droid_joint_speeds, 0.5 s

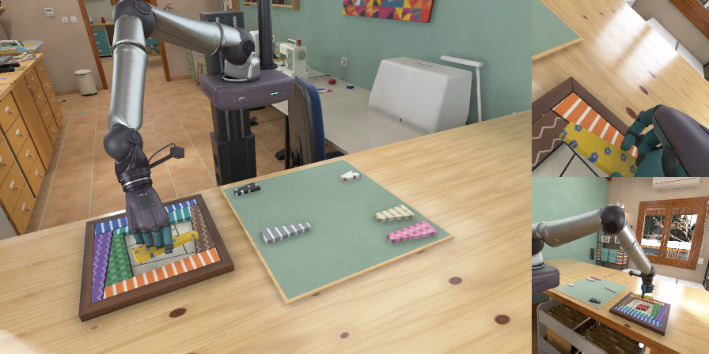R joints 68 72 40 72 -9 24 -59, 562 -369 55, 0 1 -100, 99 12 0, 16, tips 17 25 107, 17 67 108, 6 45 63, -10 42 56, -22 42 51. Torso joints 872. Base. Camera 1135 -361 536, -79 33 -51, 40 92 -3

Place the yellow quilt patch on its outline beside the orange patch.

[-0.02, 0.01, -0.04, -0.02, 0.02, -0.04, 0.06, 1.00, 0.000, 0.000, 0.000, 0.000, 0.000, 0.000, 0.000, 0.000, 0.000, 0.000, 0.000, 0.000, 0.000, 0.000, 0.000, 0.000, 0.000, 0.000, 0.000]
